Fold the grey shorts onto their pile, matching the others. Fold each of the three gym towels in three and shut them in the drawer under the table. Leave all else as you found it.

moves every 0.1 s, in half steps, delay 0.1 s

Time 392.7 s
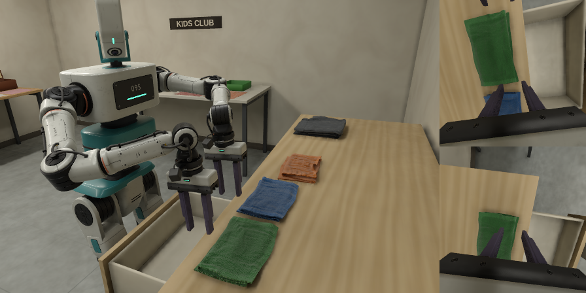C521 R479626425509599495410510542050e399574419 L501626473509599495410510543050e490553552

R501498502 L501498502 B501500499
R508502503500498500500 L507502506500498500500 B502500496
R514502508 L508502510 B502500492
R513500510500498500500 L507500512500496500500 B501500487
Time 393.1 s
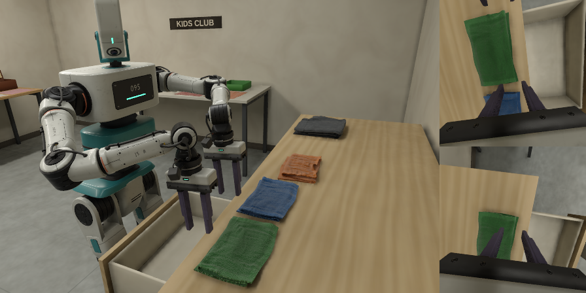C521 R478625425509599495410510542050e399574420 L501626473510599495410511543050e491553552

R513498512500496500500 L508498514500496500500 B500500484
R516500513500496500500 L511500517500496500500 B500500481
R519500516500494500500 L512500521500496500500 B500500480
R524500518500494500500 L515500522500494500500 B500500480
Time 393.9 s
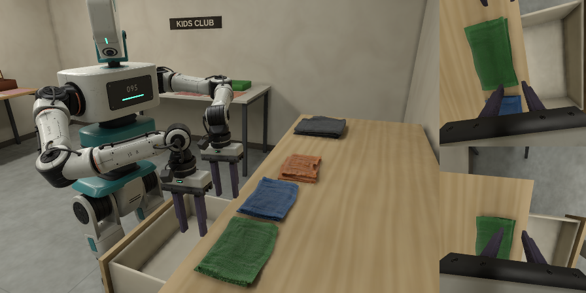C521 R475625423509600495411510545050e395573422 L498625470510599494412511546050e496552549

R519500516 L512500519 B500500496
R518500512499496498500 L510500515503496501500
R514500509 L507500512
R508500505500498500500 L505500507500498500500
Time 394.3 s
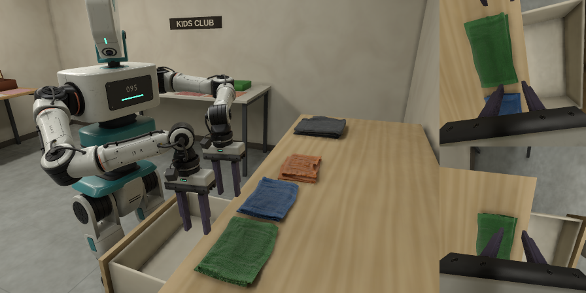C521 R478625425509599495410511543050e397573424 L500625473509599496411510544050e498552550

hold
L501500502
hold
hold
R504512500501500502500 L503512497
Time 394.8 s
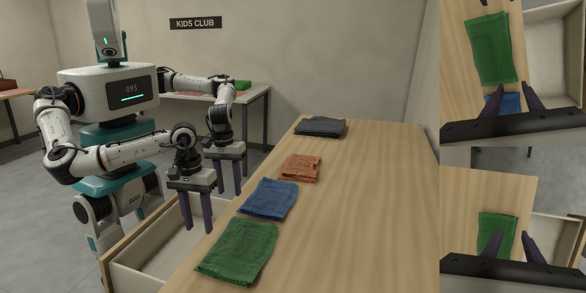C521 R478625425509599495410510542050e398573425 L500625473510599495410511543050e498552552

R510524498 L508524493499500503500
R514532499501500504500 L512534491500500504500
R516536498501500504500 L513538489500500506500
R518542497501500504500 L514542486500500506500
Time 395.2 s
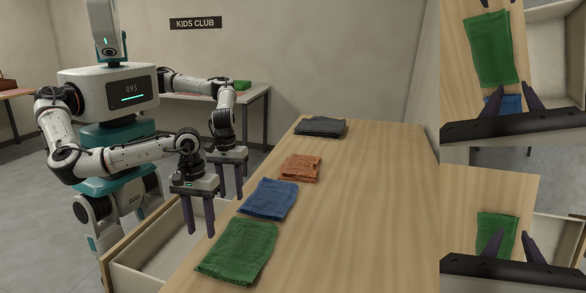C521 R481631425507600496410508543050e402574428 L502631472507600495410509543050e497556549

R520546496501500504500 L516544485500500504500
R521546498501500504500 L516546485500500504500
R521546498503500503500 L516546487498498505500
R518544497501500504500 L516542487498498505500
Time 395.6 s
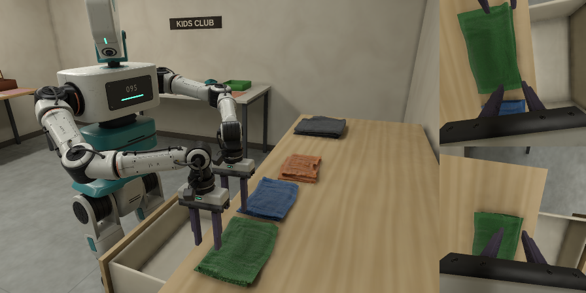C521 R485641425504600498410504543050e408576433 L506641469503600496410504543050e493562545

R516540498501500504500 L515540488500500504500
R516532498501500502500 L510534487500500504500
R512526498501500502500 L509526490499500503500
R508514499 L507514495
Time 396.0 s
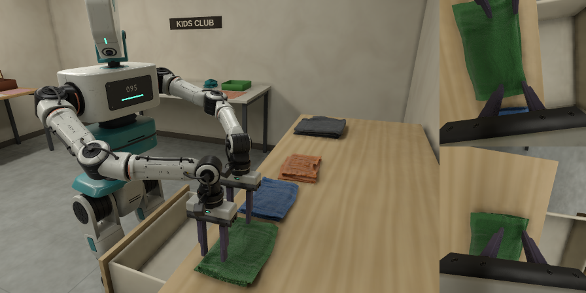C521 R488648424501600500410501543050e413576438 L508648467499600495409501542050e489565541

hold
hold
hold
R500502500500500500506 L500500500500500500506
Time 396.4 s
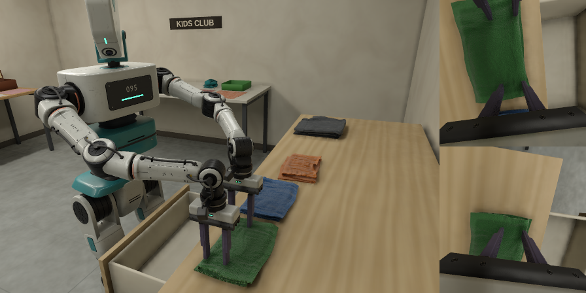C521 R489650424501600500409501543050e415576440 L509650466499600495410501543050e488567540

R502506499 L502504499
R502510499 L504510499
R504510499 L504512499
R504510499 L503512497
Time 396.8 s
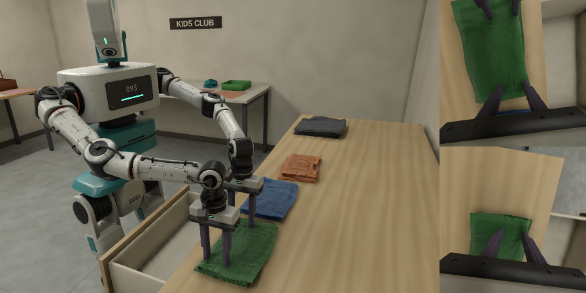C521 R489651424501600500409501542056e416576441 L509651466498600495410501543056e487567539

L504512499
L502510499
R499506498 L500510500
L500508500
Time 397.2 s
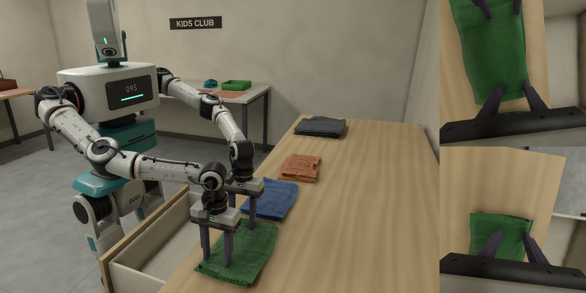C521 R490652424500600500409501543056e417576441 L510653465498600495410501543056e486568538

R500508500
L500508500
hold
hold
R500508500 L500510500
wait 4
R499510498500500500497 L500508500500500500497
hold
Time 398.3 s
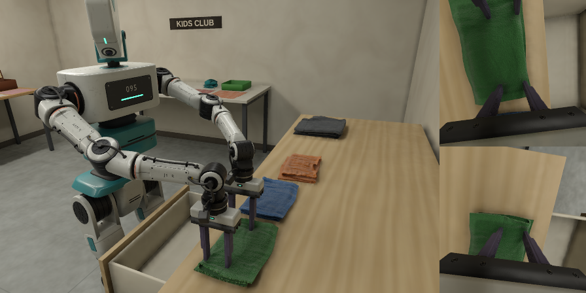C521 R490652424500600500410501543055e417576442 L510653466499600495410501543056e486568538

R500508500 L500510500
L500510500500500500497
R499506498500500500497
R499508498 L500510500500500500497
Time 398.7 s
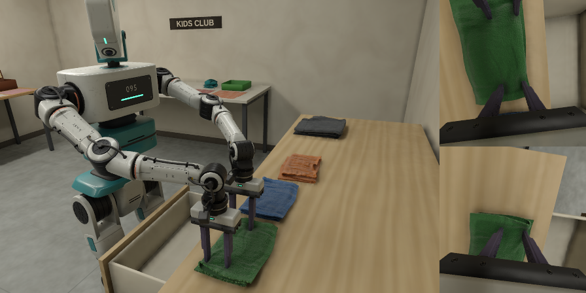C521 R490652424500600499410501543052e417576442 L510653465499600494410501543051e486568538

R499508498500500500497
L499510503502500499497
R499508498500500500497
L501510502500500500497
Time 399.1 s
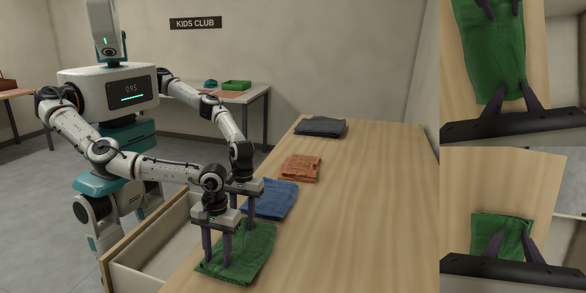C521 R490653424501600499410501543047e417576442 L510653465499600494410501543046e486568538

R499506498500500500497
L501510502501500502497
R497508499500500500497
L499510503502500499497
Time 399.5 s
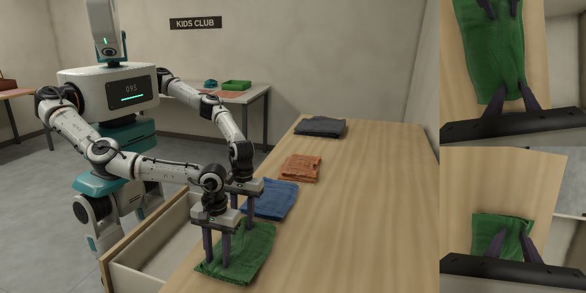C521 R490653424501600499410501543041e417576442 L510653465499600494410501543041e486568538

R500508500501500502497
L501512502500500500497
R500506500500500500497
R497508499500500500500 L501510502501500502497
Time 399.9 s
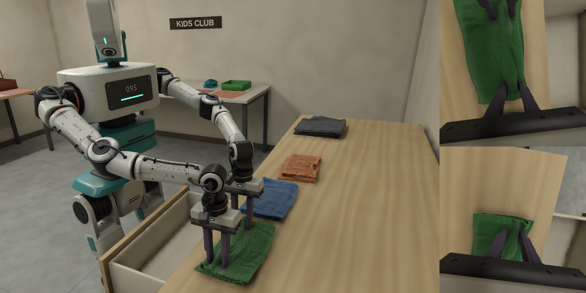C521 R490653424501600500410501543036e417576442 L510653465499600494410501543036e486568538

R497508499501500502497
L499510503502500499497
R499508498500500500497
L501510502500500500497
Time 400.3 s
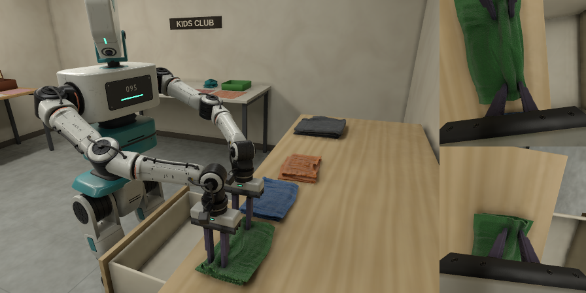C521 R490653424501600500410501543031e417576442 L510653465499600494410501543032e486568537

R497510499500500500497
L501510502501500502497
R497508499501500502497
L499510503502500499497
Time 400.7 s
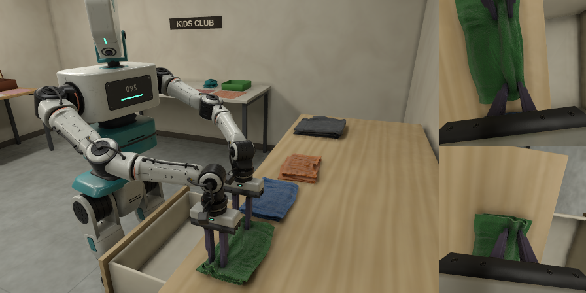C521 R490653424502600499409502542027e417576441 L510653465498600494410501543028e486568538

R497508499501500502497
L499512503502500499497
R499508498500500500497
L499510503501500502497
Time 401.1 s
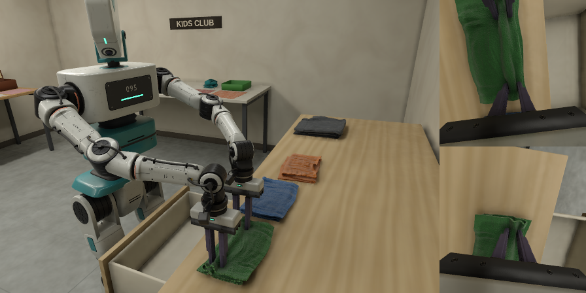C521 R490653424501600500409501542023e417576442 L510653465499600494410502543026e486568537

R499510498501500502497
hold
R497508499500500500497 L501510502502500499497
hold
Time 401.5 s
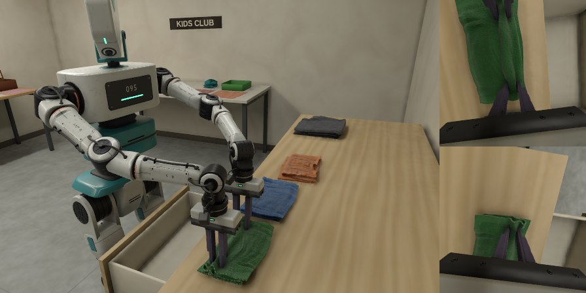C521 R490653424501600500409501542019e417576442 L510653465499600494410501543024e486568537

R497508499500500500497 L499510503
hold
R499510498501500502497 L499510503501500502497
hold
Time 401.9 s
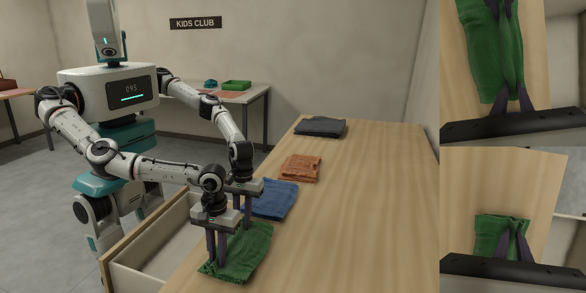C521 R490653424501600500409501542018e417576442 L510653465499600495410502543023e486568537

L499512503501500502497
hold
L499510503502500499497
hold
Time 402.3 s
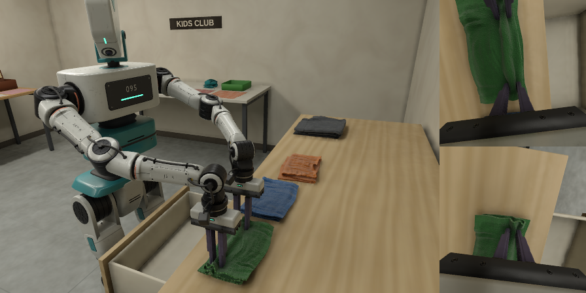C521 R490653424501600500409501542018e417576442 L510653465499600494410501543022e486568537

hold
R499508498500500500494 L499512503501500502494
hold
L499510503501500502494
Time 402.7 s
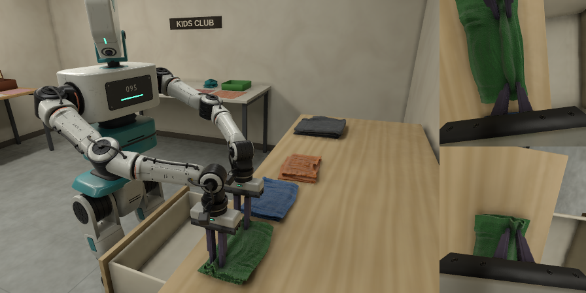C521 R490653424501600500409501542018e417576442 L510653465499600494410502543019e486568537

hold
L497512503
R499510498498500501494
L497512503503500501494
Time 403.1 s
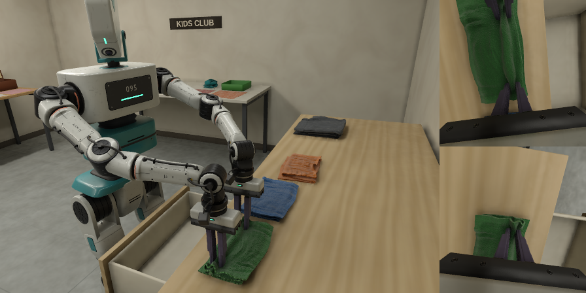C521 R490653424501600500409501542015e417576442 L510653465499600494410502543017e486568538

hold
hold
R499500498 L497502503502500499500
R499490498499500498500 L497492503501500497500
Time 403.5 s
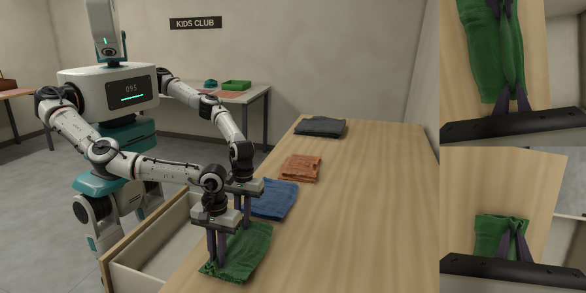C521 R490653424501600499409501542015e417576442 L510653465499600495410502543017e485568537

R499480498498500494504 L499484503500500496504
R498474501498502494500 L501476502500498494500
R498470501498502494500 L501470502502498493504
R499470498498500494500 L501470502502500495500
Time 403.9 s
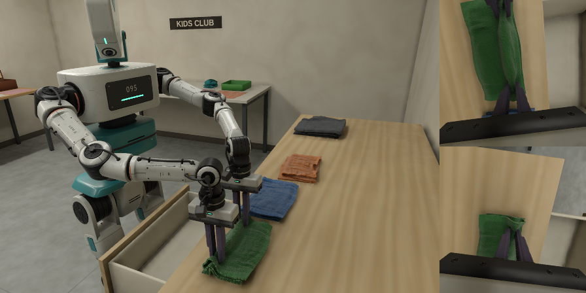C521 R490647424505600497410506543014e412577437 L510648465504600495409506542015e489565540

R499474498 L501474502500500496500
R500480500499500496500 L501478502500500496500
R500488500 L501488502
L500496500
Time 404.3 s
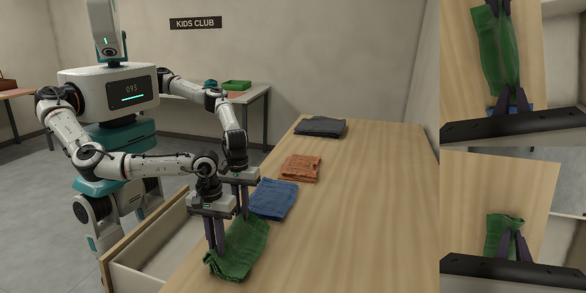C521 R490643424508600496410509543014e410576435 L510643466507600495410508542015e491562541

hold
hold
hold
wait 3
R498484501 L499484503501500497500
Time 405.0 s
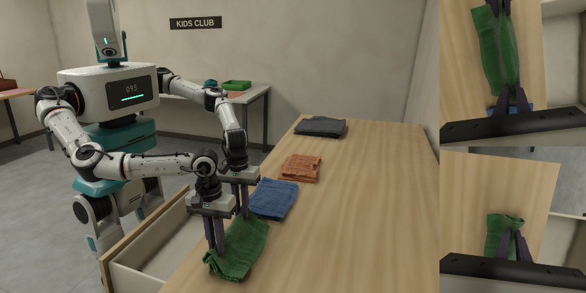C521 R490643424508600496410509543014e410576435 L510643466506600495410508542015e491562541

R497470503 L495468504503500497500
R494460507 L495460508
R490458508 L491460510
R489458511 L488458513
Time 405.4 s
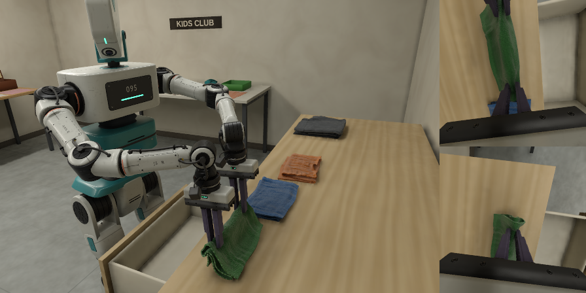C521 R489635425508600496410509543014e408574432 L508635467508600496410509542015e493558543

R487460516 L487460516
R484466519 L486464518
R480472521 L483472522
R478484526 L476484527
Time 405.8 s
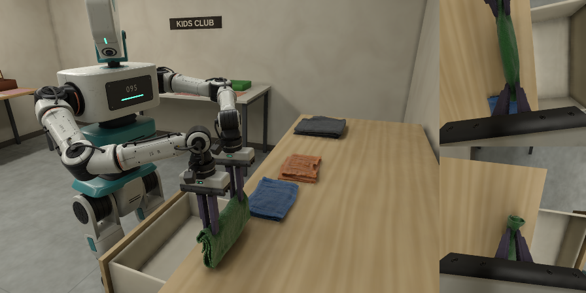C521 R485627429508600496410509543014e406573430 L505627471508600496410509542015e497553548

R474494532 L472496532
R463500542 L465500543
R456500553501500502500 L457500555
R449502563503500503500e475514490 L449500563501500504500
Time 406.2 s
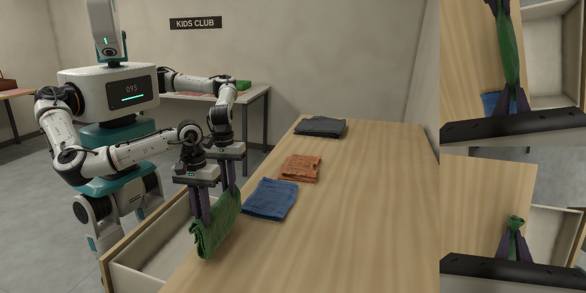C521 R479627437508600496410509543014e402576428 L499627478508600496410509542015e500553554

R446500566504500505500e475502486 L446500566504500505500
R446502566e482494486 L446500566504500505500
R449500563502500506500e486490486 L451500562
R457500555e491484488 L459500555503500503500
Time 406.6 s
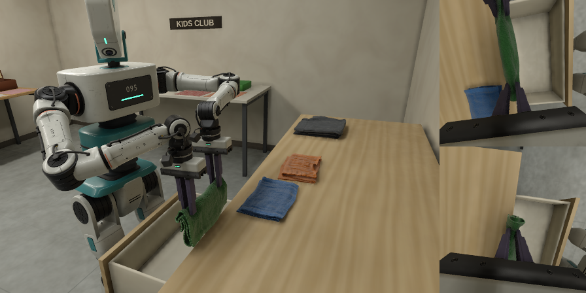C521 R467627452506600497410506543014e396577425 L486627494506600497410507543015e505552568

R466500545502500506500e496482491 L468502545504500505500
R477504530e500484494 L476506533
R485512521503500503500e501492497 L485512521501500504500
R489522517503500503500 L491522514501500504500
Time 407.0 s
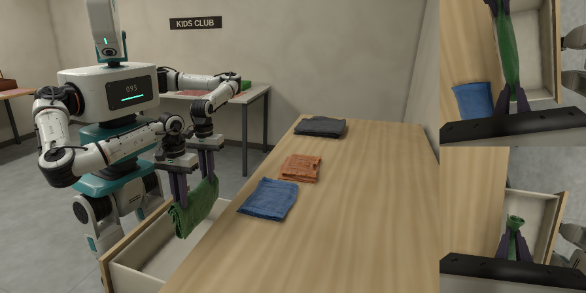C521 R461628460503600499410503543014e395574423 L481628502503600498410504542015e506553573

R492532514501500504500 L492532514503500503500
R495538510 L494538511
R496540506501500502500 L495540508501500502500
R497540503 L496540506
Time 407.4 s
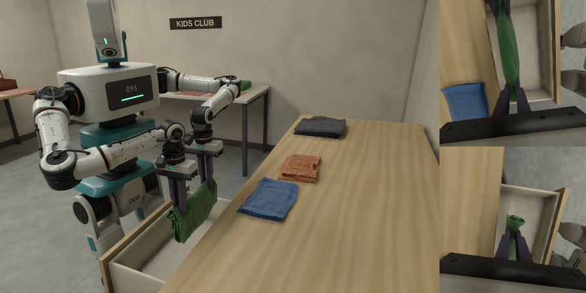C521 R460636462501600500410501543014e395577424 L479636504502600500410502543015e506557574

R499534503501500502500 L499536503501500502500
R499520503 L501522502
hold
hold
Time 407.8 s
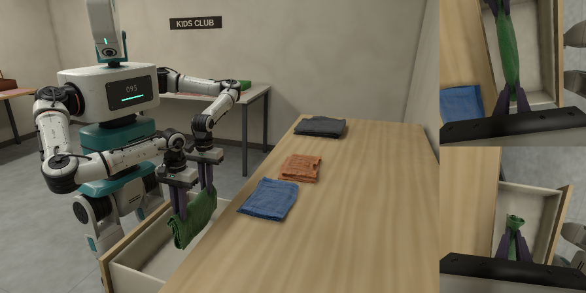C521 R459640463500600500410500543014e395579425 L479641505501600500410501543015e506560574

hold
hold
hold
hold
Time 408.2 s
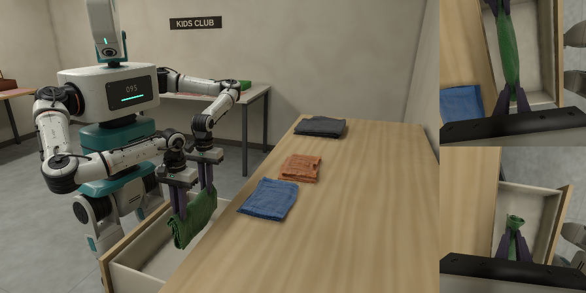C521 R459640463500600500410500543014e395579425 L479641505501600500410501543015e506560574

hold
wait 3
R507516495499498496500 L506514498499500496500
R512534493497498493500 L512530493497500493500
R514540492495500491500 L514540492497500493500
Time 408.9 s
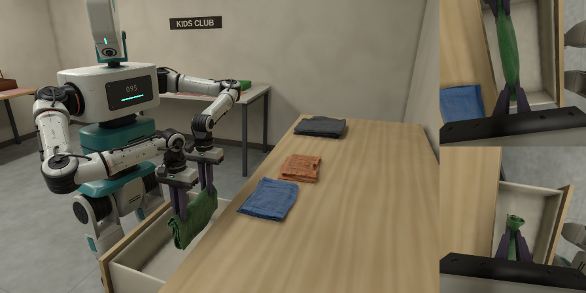C521 R460643462502600499409502542014e394581426 L480643504503600499410503543015e505561573

R514538492494500490500 L513540495496500491500
R511540496496500489500 L513538495495500491500
R509540495496500491500 L511540496495500491500
R509538495497500493500 L509540496496500491500
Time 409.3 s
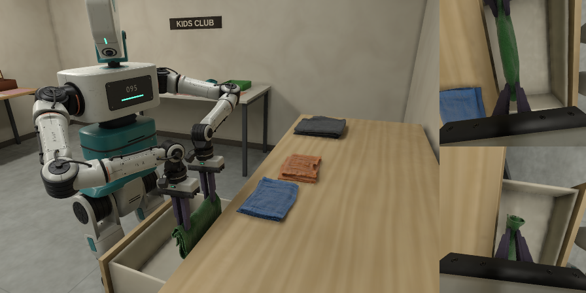C521 R463652461509600496410510542014e392584426 L483651503508600496410509542015e504565573

R507540495497500493500 L506540498497500493500
R506540498498500494500 L506538498498500494500
R504538499497500497500 L504538499499500496500
R500536500 L501538502
